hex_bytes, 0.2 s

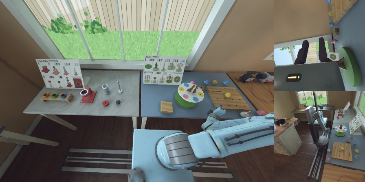R 630 651 325, 66 0 75, 0 100 -1, 30. Base. Head 2 53. Camera 777, 0 80 61, 100 0 0

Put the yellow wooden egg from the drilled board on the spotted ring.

80080080080080080095E7FE5597FF800800
